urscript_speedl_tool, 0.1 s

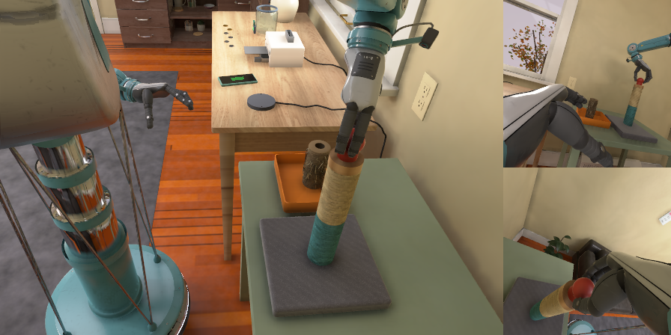R 176 332 472, -1 100 1, -37 0 -93, 36, tips 15 22 124, 22 73 125, 4 72 125. L -202 518 828, 48 36 -80, -86 36 -36, 96, tips 15 12 123, 21 -106 124, 4 -106 125. Base. Camera 674, 3 64 76, 100 -4 0

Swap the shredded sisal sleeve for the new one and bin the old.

speedl(in_tool([0.000, 0.000, 0.000, 0.00, -0.01, 1.81]), a=5) # right
rq_move(198) # right
set_thumb([0.000, 0.000, 0.000]) # right
set_index([0.000, 0.000, 0.000]) # right
set_middle([0.000, 0.000, 0.000]) # right
speedl(in_tool([0.000, 0.000, 0.000, 0.00, 0.00, 0.00]), a=5) # left
rq_move(0) # left
set_thumb([0.000, 0.000, 0.000]) # left
set_index([0.000, 0.000, 0.000]) # left
set_middle([0.000, 0.000, 0.000]) # left
set_base([0.000, 0.000, 0.00])
